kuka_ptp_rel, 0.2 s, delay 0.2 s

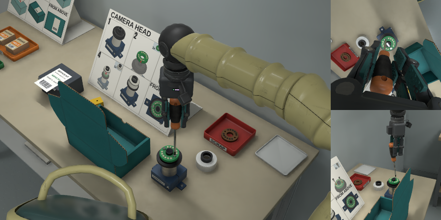R joints 139 8 69 95 -42 -79 41, 594 180 1068, 0 0 -100, -51 86 0, 30. Torso joints 435. Camera -58 -207 1832, 60 39 -70, 54 -84 1

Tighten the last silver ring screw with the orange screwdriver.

PTP_REL {A1 -3.89, A2 0.86, A3 4.63, A4 -0.06, A5 -3.67, A6 -3.54, A7 -21.83}
GRIP(22.5)
